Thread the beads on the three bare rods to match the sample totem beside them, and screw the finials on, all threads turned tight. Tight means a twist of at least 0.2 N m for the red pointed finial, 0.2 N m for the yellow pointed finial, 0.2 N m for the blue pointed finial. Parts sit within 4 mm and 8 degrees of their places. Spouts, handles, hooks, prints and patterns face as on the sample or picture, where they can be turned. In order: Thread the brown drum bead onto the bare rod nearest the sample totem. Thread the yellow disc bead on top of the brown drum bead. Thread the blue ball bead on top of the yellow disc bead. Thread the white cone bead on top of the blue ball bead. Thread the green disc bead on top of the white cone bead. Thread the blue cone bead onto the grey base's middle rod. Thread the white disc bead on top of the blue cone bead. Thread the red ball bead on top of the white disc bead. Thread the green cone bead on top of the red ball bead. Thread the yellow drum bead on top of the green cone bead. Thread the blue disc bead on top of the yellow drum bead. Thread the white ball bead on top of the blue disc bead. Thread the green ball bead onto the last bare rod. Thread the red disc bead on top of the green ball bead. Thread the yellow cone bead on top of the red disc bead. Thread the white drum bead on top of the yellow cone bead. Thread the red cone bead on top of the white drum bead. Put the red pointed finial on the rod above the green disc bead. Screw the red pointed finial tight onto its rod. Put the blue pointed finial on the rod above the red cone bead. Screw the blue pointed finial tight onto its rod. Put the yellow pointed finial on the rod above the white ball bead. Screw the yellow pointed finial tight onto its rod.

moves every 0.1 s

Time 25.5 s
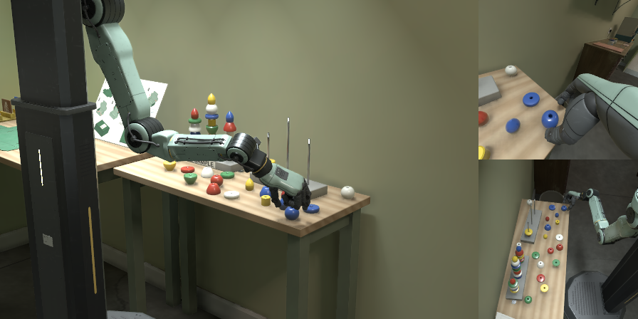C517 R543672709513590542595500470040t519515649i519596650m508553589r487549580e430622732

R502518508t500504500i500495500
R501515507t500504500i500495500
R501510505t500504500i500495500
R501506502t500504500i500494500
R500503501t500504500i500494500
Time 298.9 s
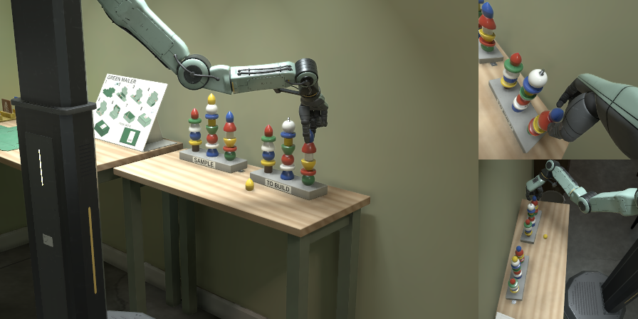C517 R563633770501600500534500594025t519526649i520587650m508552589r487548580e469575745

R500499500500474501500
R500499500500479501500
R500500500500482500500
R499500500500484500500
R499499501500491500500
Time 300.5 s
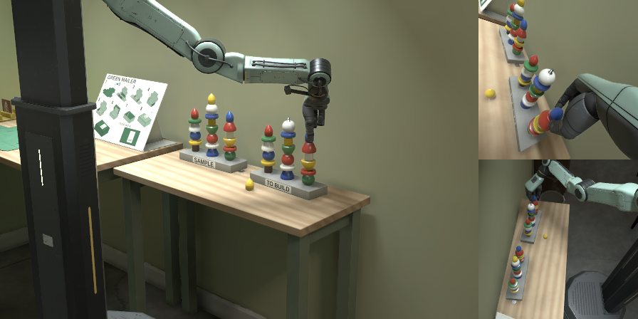C517 R563633770499600500513500599013t518532648i521576649m508552587r487549578e480563745

R499499500500522500500m500500496
R500499500500526499500t505529491i504476491m500500496r500500497
R500499500500529499500m500500496r500500497
R500499500500531500500t507528491m500500496r500500497
R500499500500532500500m500500496r500501497
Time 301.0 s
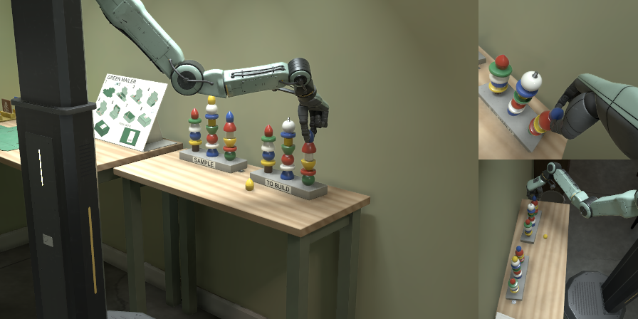C517 R563633770499600500561501579011t516534648i521576649m508552581r487549573e464580746

R500499500500533499500m500500496r500501497
R500499500500534499500
R500499500500533500500t507528491m500501497r500501497
R500500500499532500500
R500500500499532500500
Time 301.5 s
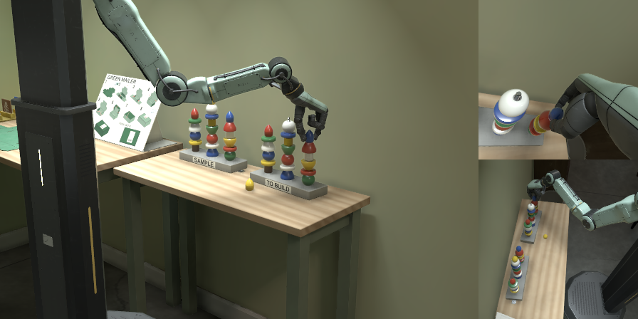C517 R563633769499600501596500528012t517534648i521576649m508553576r487550568e451589752

R500499500499532500500m500501499r500502499
R500499500499531500500
R500500500499531500500
R500500500499531500500
R500499500499532500500
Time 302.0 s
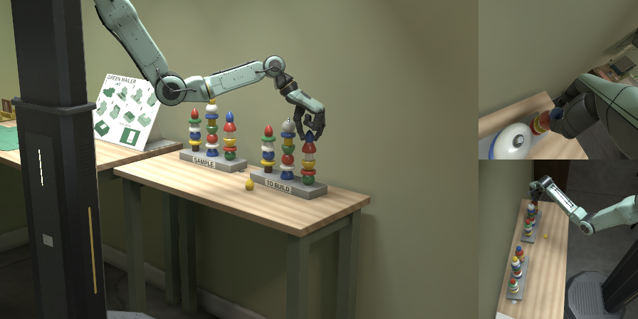C517 R563633769500600501595500468012t518534648i521576649m508554575r487552568e449590758

R500500500499533500500
R500500500499534501500
R499499500499536501500
R500500500499536501500t508528491i504476492
R500500500499533501500
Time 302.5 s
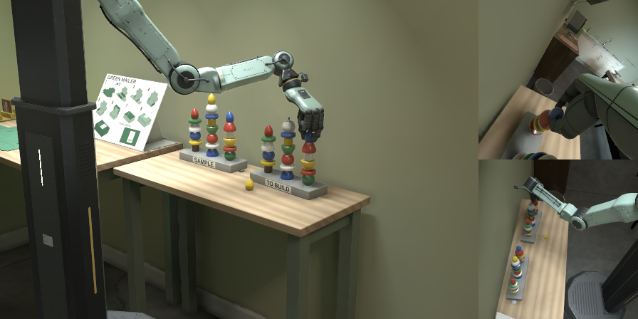C517 R562633769500600500555500417012t518534648i521576650m508554575r487552568e458583767

R499499500499528500500
R500499500500516500500
R500499500500505501500
R500499500
hold
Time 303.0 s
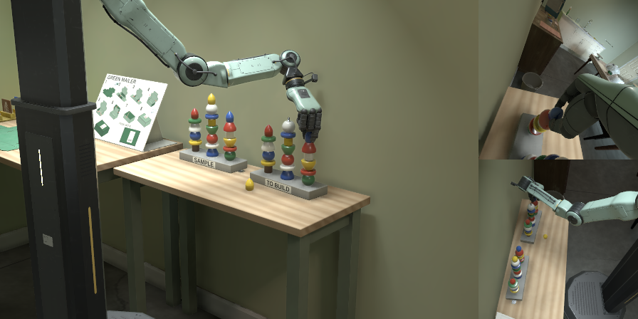C517 R562633769500600500537500407012t519534648i522577650m508554575r487552568e464577770

hold
Rt506526492i503477492
R500500500500499500500t503513497i501488497
R500500500500498500500t500499500i501500500
R500500500500497500500i500501500
R500500500500497500500
